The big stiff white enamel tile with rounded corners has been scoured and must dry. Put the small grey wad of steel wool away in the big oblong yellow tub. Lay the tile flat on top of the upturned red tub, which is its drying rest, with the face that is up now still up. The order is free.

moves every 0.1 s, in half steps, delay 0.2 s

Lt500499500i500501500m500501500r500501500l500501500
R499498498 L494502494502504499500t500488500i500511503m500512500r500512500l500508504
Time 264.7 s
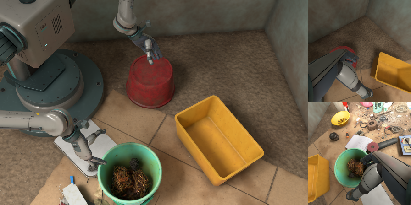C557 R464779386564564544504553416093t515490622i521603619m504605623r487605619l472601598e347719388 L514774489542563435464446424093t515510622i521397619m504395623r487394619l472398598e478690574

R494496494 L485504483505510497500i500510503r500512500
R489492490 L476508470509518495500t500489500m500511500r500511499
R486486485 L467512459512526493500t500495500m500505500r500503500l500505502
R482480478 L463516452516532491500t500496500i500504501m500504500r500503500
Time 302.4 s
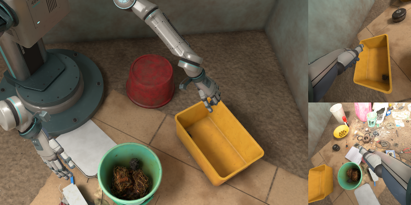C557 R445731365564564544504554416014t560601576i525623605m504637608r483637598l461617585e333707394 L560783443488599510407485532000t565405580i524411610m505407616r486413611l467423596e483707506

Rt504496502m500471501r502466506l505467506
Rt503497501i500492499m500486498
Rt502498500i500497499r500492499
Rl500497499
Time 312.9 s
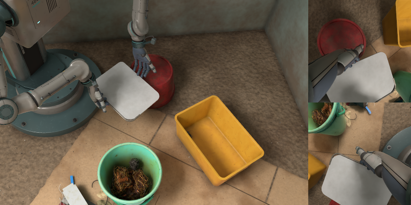C557 R469810466581552526460582459000t565595579i523588610m505596616r486587611l467577596e383752410 L500810499478551417459418460000t565405580i524411610m505405616r486413611l467423596e490690571

R574484591507496489500e565520564 L530494552m498530495
R570484589m498469494e559516565 L528496548491498508500
R569484587508496491500e555512567 L528496548
R572484588508496491500m498469494e554508573 L529498550491498508500
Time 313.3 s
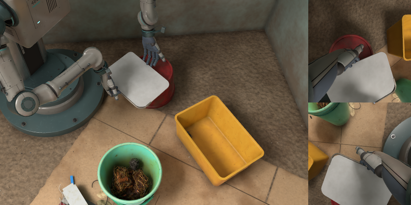C557 R481809481581552527461582458000t565595579i523588610m505596616r486587611l467577596e397755422 L511809515479551417460418459000t565405580i524411610m505405616r486413611l467423596e489685573

R571484586507496489500m498469494 L527498547m498530495
R565484585 L525498543491498508500
R556484572 L516498528
R545484557509498488500 L506500515
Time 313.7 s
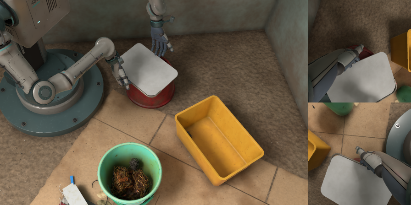C557 R492809496580553529462582457000t565595579i523588610m505594615r486587611l467577596e408755435 L521808530481552416461418458000t565405580i524411610m505405616r486413611l467423596e489684573

R534484543 L495502499492500509500
R524484530508498491500m498471495 L485500486m498530495
hold
hold
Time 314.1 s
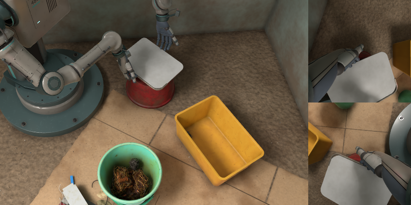C557 R497809503580552529463582457000t565595579i523588610m505594615r486586611l467577596e412754440 L526808537482552417461418458000t565405580i524411610m505405616r486413611l467423596e489685573

hold
R519498517m497471496 L481512472
R520510514 L482522469
R519518512 L481532467
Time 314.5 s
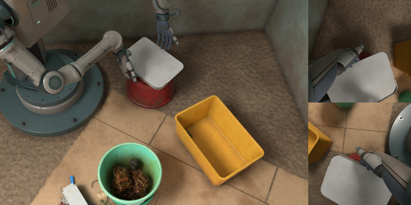C557 R497810502580552530462582457000t565595579i523588610m505594615r486586611l467577596e412754440 L527809537482552417461418457000t565405580i524411610m505405616r486413611l467423596e489685573

R521520513m499471496e485516518 L481536467
R521518516e486516520 L482534469
R518512519e490510519 L479526473
R517506520 L480520474
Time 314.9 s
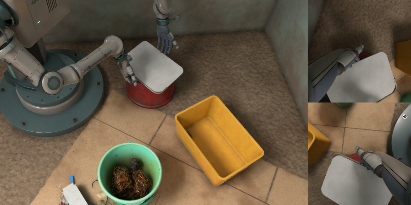C557 R498817501580553530462582456000t565595579i523588610m503594615r486587611l467577596e409757442 L527816536481552417461418458000t565405580i524411610m505405616r486413611l467423596e490692572

R517506520m500471496 L481520476
R518500522 L481516476
R518496522 L480510477
Rm499474497r500501500 L480504474
